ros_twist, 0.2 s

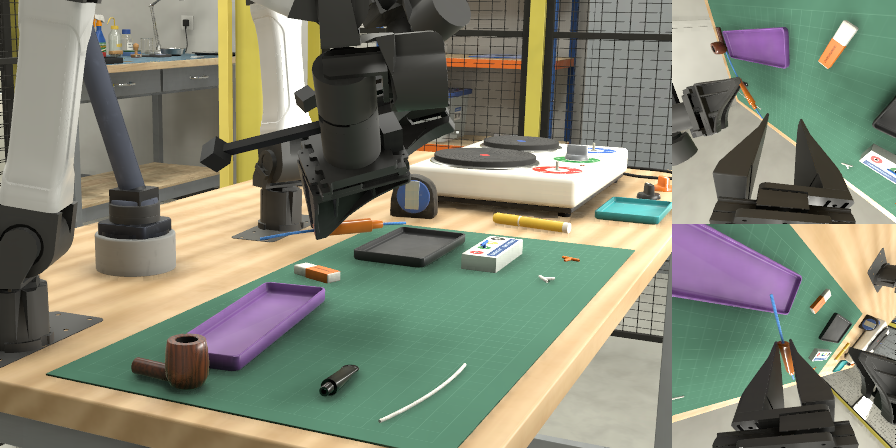R 300 -114 103, -12 56 -82, -58 63 52, 15. L 288 56 139, 19 -65 -74, 21 76 -61, 39. Camera 713 -1070 322, -37 91 -21, 92 38 1

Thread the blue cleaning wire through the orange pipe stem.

right_twist: {linear: {x: -0.037, y: -0.061, z: -0.008}, angular: {x: -0.23, y: -0.38, z: 0.73}}
right_gripper: {position: 0.013}
left_twist: {linear: {x: 0.001, y: 0.000, z: 0.002}, angular: {x: 0.00, y: 0.00, z: 0.00}}
left_gripper: {position: 0.039}
